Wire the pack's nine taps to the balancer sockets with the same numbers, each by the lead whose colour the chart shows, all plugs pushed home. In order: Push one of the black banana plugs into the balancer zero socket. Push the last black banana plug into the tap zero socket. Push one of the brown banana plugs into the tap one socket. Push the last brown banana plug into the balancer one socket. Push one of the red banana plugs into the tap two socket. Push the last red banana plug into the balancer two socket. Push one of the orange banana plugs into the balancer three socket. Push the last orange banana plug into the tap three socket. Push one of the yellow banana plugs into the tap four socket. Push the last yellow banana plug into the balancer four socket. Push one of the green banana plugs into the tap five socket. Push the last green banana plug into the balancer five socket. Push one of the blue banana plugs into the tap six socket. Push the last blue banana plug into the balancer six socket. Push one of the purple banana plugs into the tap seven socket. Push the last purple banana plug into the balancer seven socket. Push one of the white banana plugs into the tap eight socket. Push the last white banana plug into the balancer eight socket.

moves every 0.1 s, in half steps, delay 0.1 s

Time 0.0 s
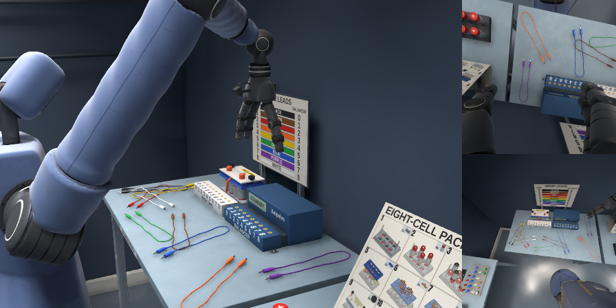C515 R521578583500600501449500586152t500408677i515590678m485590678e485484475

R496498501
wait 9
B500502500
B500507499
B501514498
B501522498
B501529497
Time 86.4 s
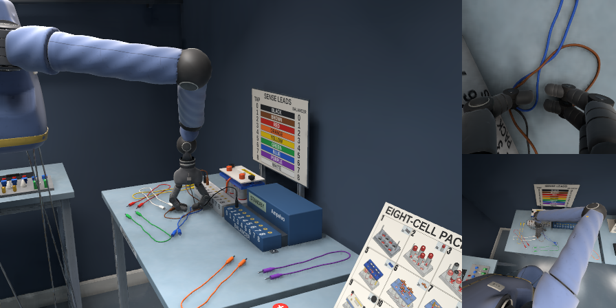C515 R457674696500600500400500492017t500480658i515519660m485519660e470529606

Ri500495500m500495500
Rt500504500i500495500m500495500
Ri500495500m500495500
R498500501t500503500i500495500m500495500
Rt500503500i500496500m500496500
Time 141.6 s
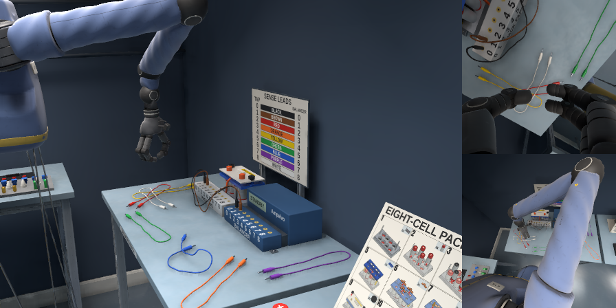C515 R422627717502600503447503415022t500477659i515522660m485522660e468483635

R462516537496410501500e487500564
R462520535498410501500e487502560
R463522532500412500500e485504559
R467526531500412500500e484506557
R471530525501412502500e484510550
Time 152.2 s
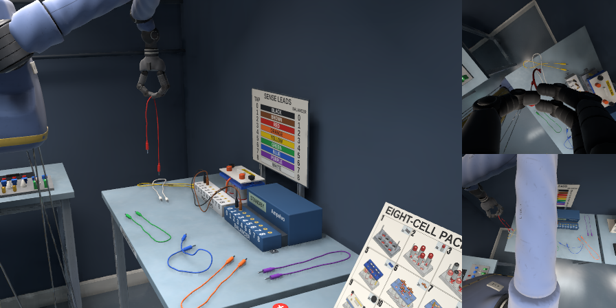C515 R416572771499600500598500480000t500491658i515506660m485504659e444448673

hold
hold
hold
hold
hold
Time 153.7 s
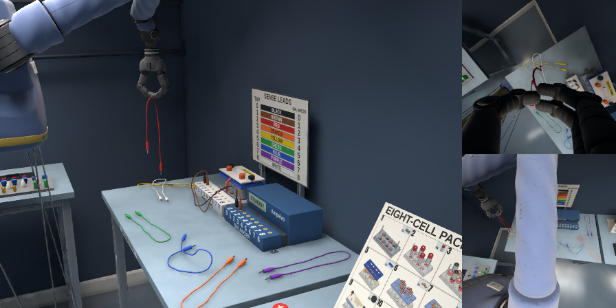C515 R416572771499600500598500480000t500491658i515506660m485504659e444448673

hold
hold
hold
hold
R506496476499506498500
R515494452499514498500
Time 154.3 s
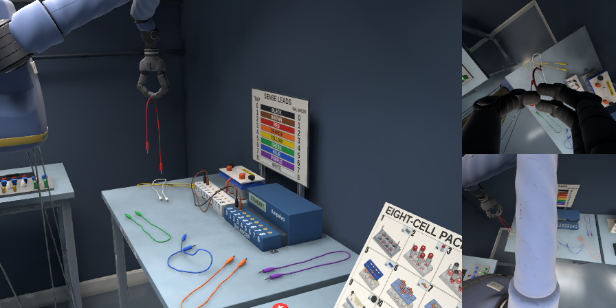C515 R416572771500600500598500480000t500491658i515506660m485504659e444448673

R523494432500524500500
R527494422500534500500
R531494415500542500500
R533496409500550500500
R535498409498556501500e533512408
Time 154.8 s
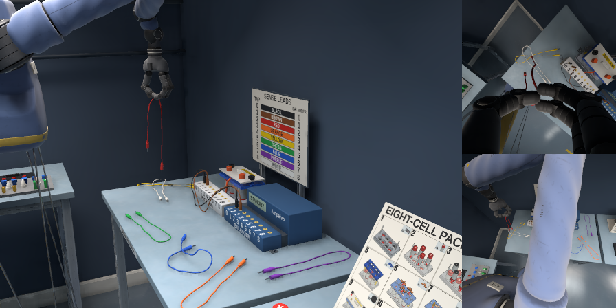C515 R424571752500600501588500453000t500491658i515506660m485504659e451449655

R535500409498560501500e526512408
R535504407497560499500
R537508406497556499500
R539512407498542501500t500513491
R540518409498528501500
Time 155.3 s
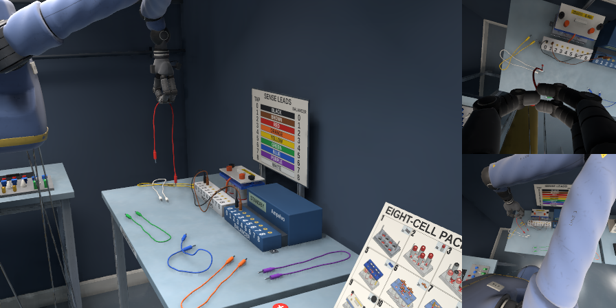C515 R434573727500600500553500415000t500491658i515506660m485504659e458452629

R539528412497516499500e514522408
R537534414499506498500e509524414
R536542417e508532416
R536550421e509540418
R535558426e508546427
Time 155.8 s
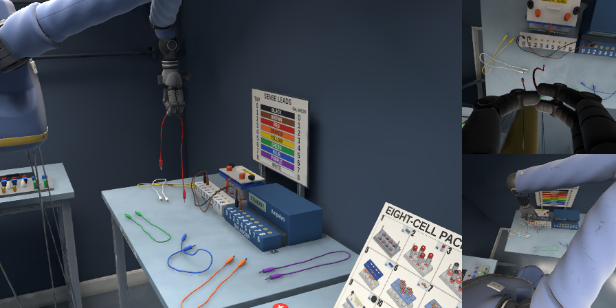C515 R446584702500600500545500411000t500491658i515506660m485504659e462461601

R534564428e507548432
R533568433e507550436
R532568435e504550439
R528572437e503552442
R529574439e501554444
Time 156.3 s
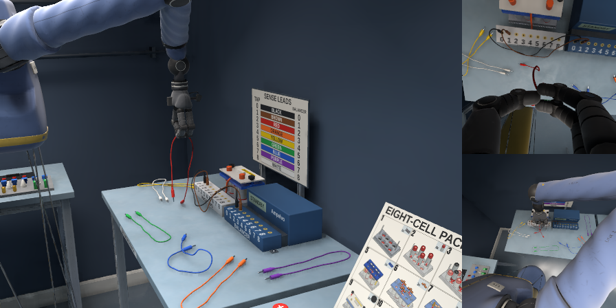C515 R455600685500600500545500411000t500491658i515506660m485504659e463471588

R528576441e501556444
R530576441e498554448
R528576443e497552450
R527578444e496550453
R527578444e495550455
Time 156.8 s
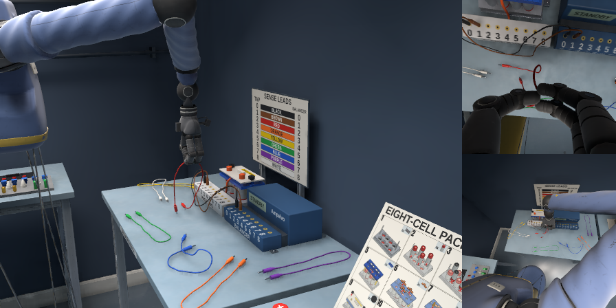C515 R464623668500600500545500411000t500491658i515506660m485504659e463486573

R527580444e493550458
R527578446
R527578446
R527578446502500499500
R527580444
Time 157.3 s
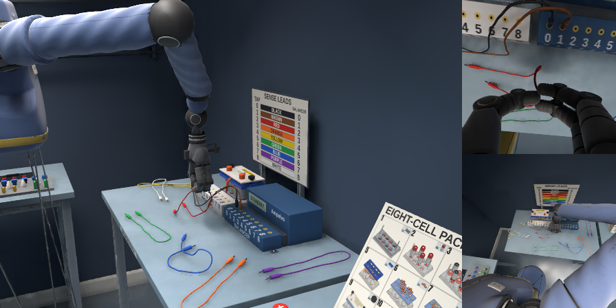C515 R472645653499600500545500411000t500491658i515506660m485504659e461499564

R525578446e492540471
R526574448e493544479
R526568453e488558466
R521566457
R520552461e478570457
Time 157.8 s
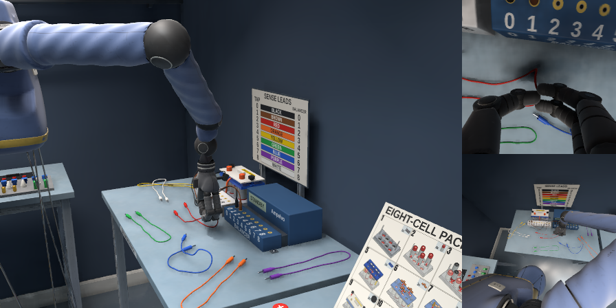C515 R479665639499600500545500411000t500491658i515506660m485504659e459512557

R514546467e481560464
R507528478t500506495i500497496m500498497e489534481
R501510496t500492499i500510499m500511500
Rt500483501i500517500m500520501
R499494503t500481502i500520502m500520502
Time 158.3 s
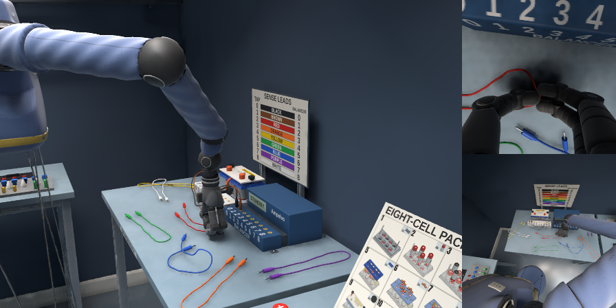C515 R482672635500600500545500411000t500488657i515510658m485509658e457520552

R499488503m500514501
R498480501t500495501i500506501m500506501
R496466499t500499500i500501500m500502500
R496454499t500501500
R496436501
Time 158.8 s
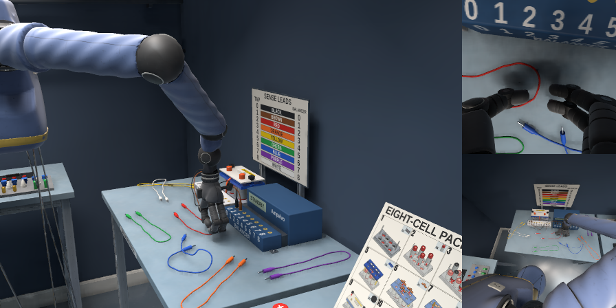C515 R482667635500600500545500411031t500472659i515526660m485526660e456518551

R499428503
R497450503
R498480501
hold
hold
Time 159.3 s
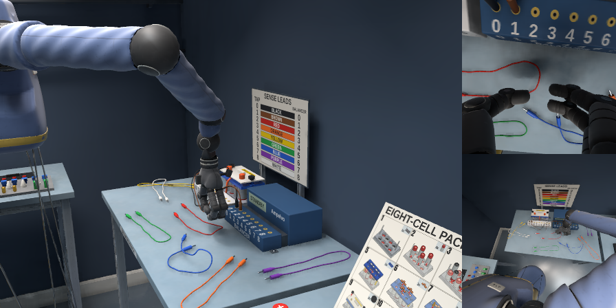C515 R482657635500600500545500411030t500473659i515526660m485526660e454512547

hold
R496496501
hold
R497494503
hold
hold
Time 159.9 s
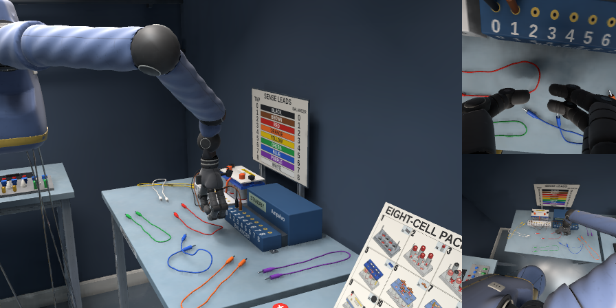C515 R482656635500600500545500411030t500473659i515526660m485526660e454512547

hold
R491470512500502500500
R486444526500508500500t500504498i500496498m500497499
R475434554500524500500t500503500i500496500m500497500
R464446577500542500500t500503499i500497499m500497499
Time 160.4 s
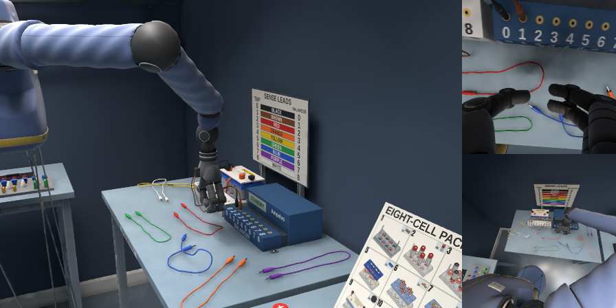C515 R480649638500600501541501409027t500475658i515524659m485525660e454510547

R454462597501556502500t500507497i500494498m500494498
R448474610501564502500t500500499i500499500m500499500
R444488618499570503500t500504498i500495499m500496499e543504597
R443496620499572503500t500498502i500500501m500500501e543504608
R444504622501572502500t500498502i500502501m500501501e535518604
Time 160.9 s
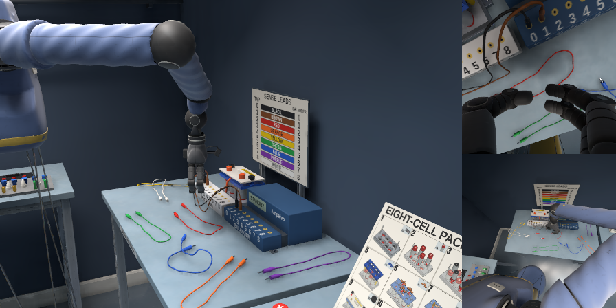C515 R468642665499600501487501401018t500479656i515519659m485520659e462510565

R442512618501572502500e528538602
R443520614501572502500e523544600
R446528611501570502500e518544604
R451540600501566502500
R458542589501560502500
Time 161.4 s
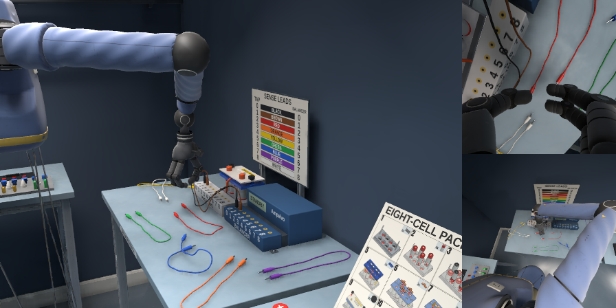C515 R454648696498600502430500428022t500477658i515521660m485521660e470518594

R468552565500548500500
R478552544502534499500
R488534519502518499500
R496510506
R498498501
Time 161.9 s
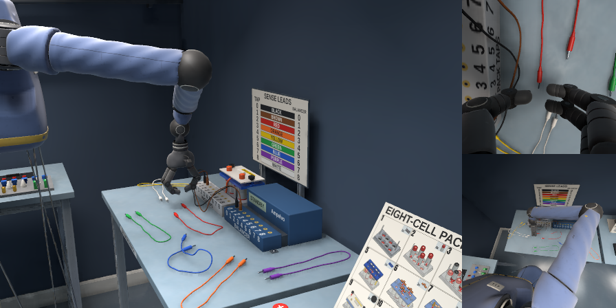C515 R449660708498600502411500455022t500477658i515521660m485521660e470530610

hold
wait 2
R498498501
R500498500
hold
R498498501
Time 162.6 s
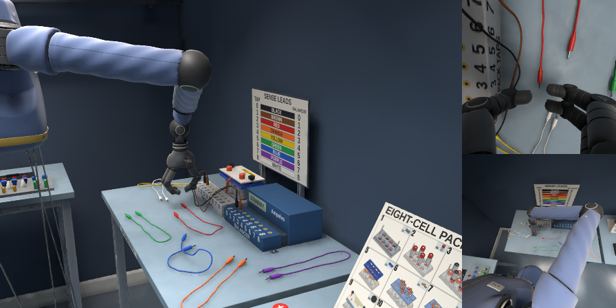C515 R449660708498600503411500454022t500477658i515521660m485521660e470531609

hold
hold
R503510484
R508526468
R508538463
R506540470
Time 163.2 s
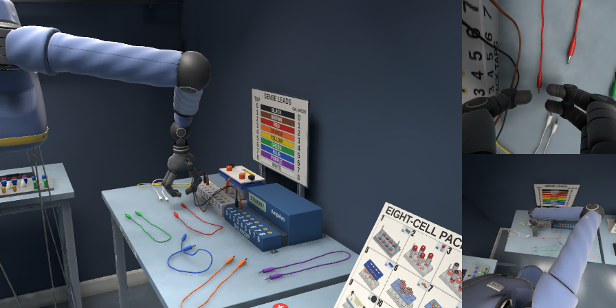C515 R450663704498600503411500454022t500477658i515521660m485521660e470533605

R503540484e495522487
R499538496e497520497
R496530501e497518499
R496520499e497514499
hold
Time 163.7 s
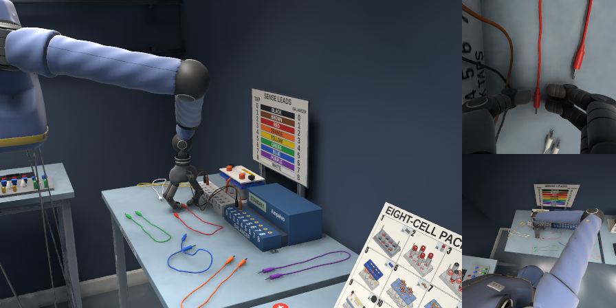C515 R451674701498600503411500454022t500477658i515521660m485521660e469538604

R498500501
hold
Rt500500501
Rt500504501i500497501m500496501
R498496501t500505501i500496501
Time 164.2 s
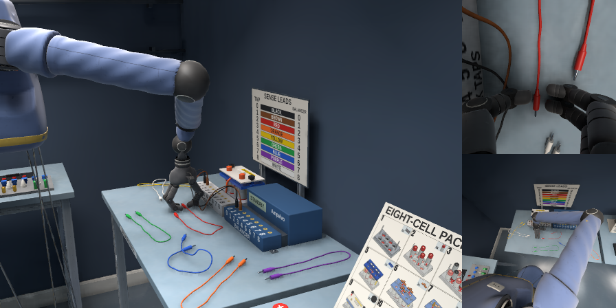C515 R451674701499600503411500454022t500477658i515521659m485521660e469538604

R498492501m500495500
Rt500504500i500495500m500495500
R496494501t500503500i500495500m500495500
Rt500503500i500495500m500495500
Rt500504500i500495500m500495500
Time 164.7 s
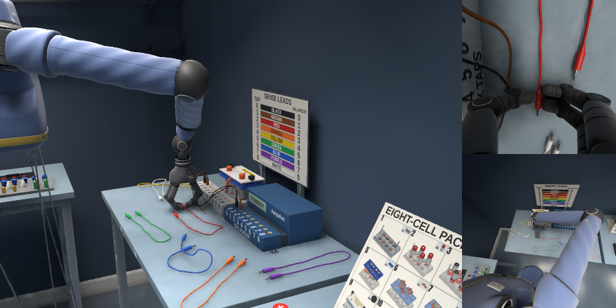C515 R451673701498600503411500454008t500484659i515515660m485514660e469538604

Rt500504500i500495500m500495500
Rt500499500i500495500m500499500
Rt500500499i500499499m500499499
Rt500504497i500497498m500496498
hold
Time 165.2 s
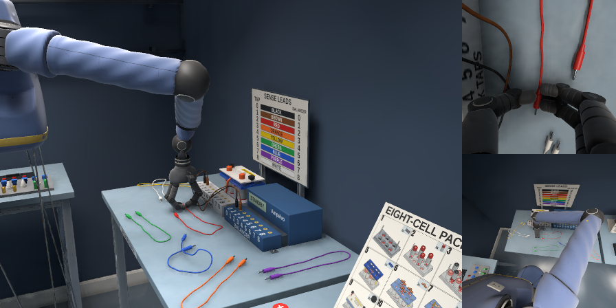C515 R451673701498600503411500454004t500484659i515511660m485511661e469537604

R498492501
R499466503
R499436504500508500500t500505498m500496498
R506414511500532500500t500505497i500497498
R512406517498556501500t500506497i500496498m500495497e506458494
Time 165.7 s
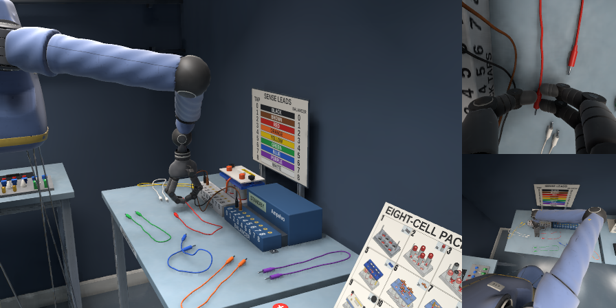C515 R452665701499600503409500458003t500485659i515511660m485511661e469534603

R522408526497574503500e506462504
R529412534497582503500e505468509
R532424535501586502500t500507496i500495498m500494497e503478503
R531432533507588502500e502470495
R528444530513588502500t500508495i500494497m500493496e499480475
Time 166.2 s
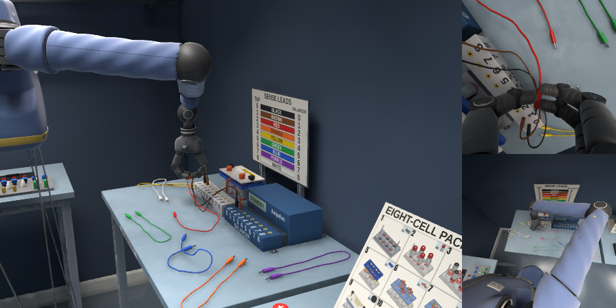C515 R460641709500600506406498534003t500485659i515510660m485511661e471523602

R524454525522586501500e494502453
R521464522526584501500e490518438
R520468520531584504500t500510495i500493496m500491496
R519474519534584507500
R518478519538582510500
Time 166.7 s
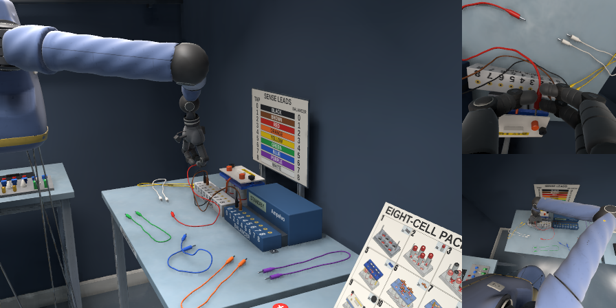C515 R466632715508597524450483585003t500486659i515510660m485511661e469525592

R517480517541578515500t500511493i500492495m500490494e472546410
R517482517545576518500e468548410
R516484515548574521500e461556410
R512488515549570525500t500513493i500490495m500488494e457564409
R514490514553568530500e450568407
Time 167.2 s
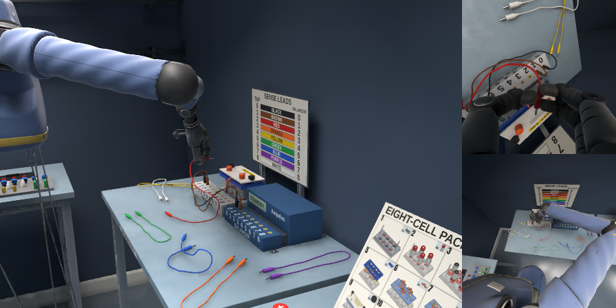C515 R472627720520583552525445579003t500486659i515510660m485511661e461539568

R514492514556564533500t500513491i500490494m500488493e445570411
R514496514560560536500t500514491i500489494m500487493e441572417
R511500513560556538500
R510502511562552542500t500515490i500488493m500486492
R510504511565548545500
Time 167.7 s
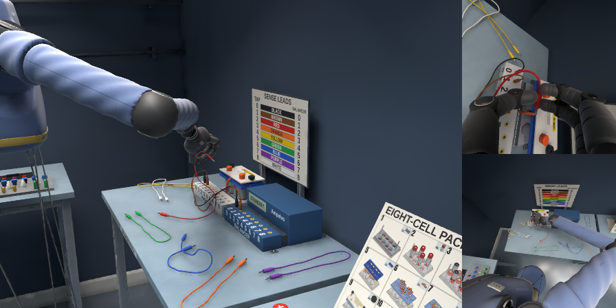C515 R476626724529562573572436526002t500486660i515510661m485512661e450553554

R512508510567542546500e436584457
R510514511569536545500e439586471
R508522510572530542500e435596485
R505534509574524540500e432608501
R499554504565516534500
